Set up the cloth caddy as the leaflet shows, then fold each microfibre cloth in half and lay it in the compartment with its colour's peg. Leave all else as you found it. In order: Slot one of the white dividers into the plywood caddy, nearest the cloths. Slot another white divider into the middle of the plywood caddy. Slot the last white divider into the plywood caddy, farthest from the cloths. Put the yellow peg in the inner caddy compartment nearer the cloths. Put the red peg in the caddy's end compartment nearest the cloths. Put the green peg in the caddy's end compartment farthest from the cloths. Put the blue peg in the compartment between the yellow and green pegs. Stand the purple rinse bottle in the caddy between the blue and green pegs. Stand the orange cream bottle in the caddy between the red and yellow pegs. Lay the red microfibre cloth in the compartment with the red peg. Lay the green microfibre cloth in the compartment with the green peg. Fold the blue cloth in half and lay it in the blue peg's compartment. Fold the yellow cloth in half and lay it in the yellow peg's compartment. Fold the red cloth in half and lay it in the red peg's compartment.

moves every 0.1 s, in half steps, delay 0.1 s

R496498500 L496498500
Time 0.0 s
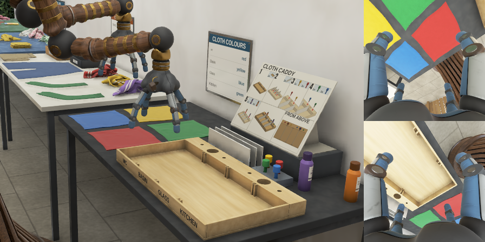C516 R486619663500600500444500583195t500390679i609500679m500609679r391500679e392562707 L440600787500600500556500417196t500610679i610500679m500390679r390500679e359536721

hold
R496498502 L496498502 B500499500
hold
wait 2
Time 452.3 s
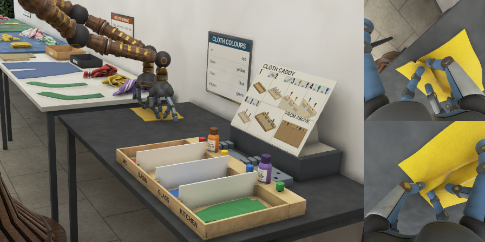C516 R479666840499600499583502556011t500490679i641500660m500521680r361500661e384567810 L459666884497600498583503556011t500519679i640500661m500488679r361500661e367551895

hold
R497500494 L498498496
R497498494 L498494496
R498494496 L498492496
L498492498
R498494498
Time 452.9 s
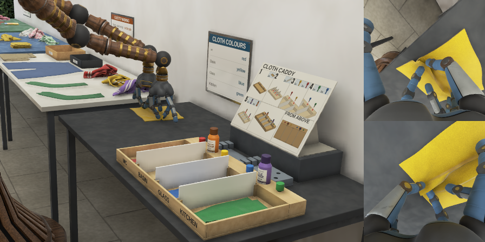C516 R479666840498600499583502556008t500490679i641500660m500518679r361500661e384567810 L459666884497600498583504556011t500518679i640500661m500488679r361500661e367550896

hold
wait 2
Rm500506500
hold
hold
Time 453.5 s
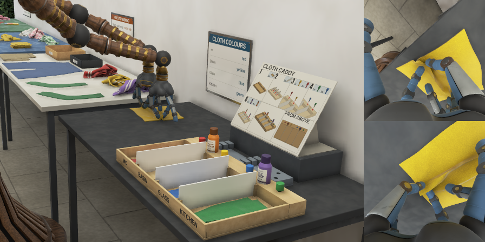C516 R479666840498600499583502556008t500490679i641500660m500518679r361500661e384567810 L459665884497600498583504556010t500518679i640500661m500488679r361500661e367550896

Rm500506500
Rm500506500
Rm500506500
Rm500506500
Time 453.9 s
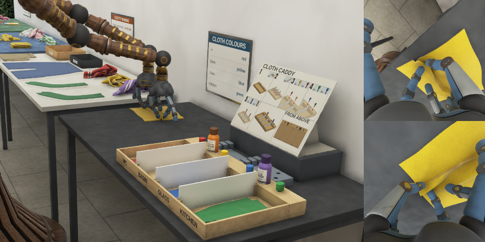C516 R479666840498600499583502556014t500490679i641500660m500524679r361500661e384567810 L459665884497600498583504556010t500518679i640500661m500488679r361500661e367550896

Rm500506499
Rm500506500
Rm500507500
hold
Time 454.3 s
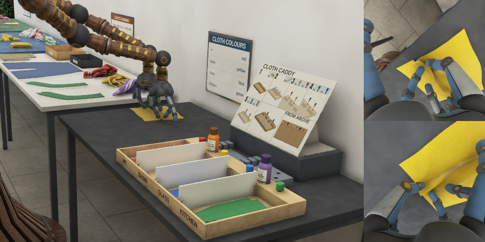C516 R479666840498600499583502556022t500490679i641500660m500532678r361500661e384567810 L459665884497600498583504556010t500518679i640500661m500488679r361500661e367550896

hold
Lt500510499
hold
Lt500510499
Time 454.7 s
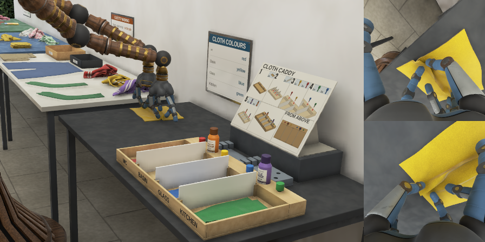C516 R479666840498600499583502556027t500490679i641500660m500537678r361500661e384567810 L459665884497600498583504556011t500518679i640500661m500488679r361500661e367550896

Lt500514500
Lt500515501
hold
hold
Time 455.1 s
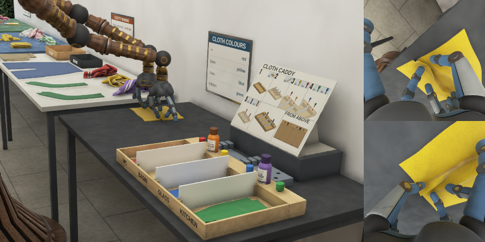C516 R479666840498600499583502556027t500490679i641500660m500537678r361500661e384567810 L459665884497600498583504556029t500536678i640500661m500488679r361500661e367550896

hold
hold
R498500496
R498502496 L498500496
R500502496 L498502496
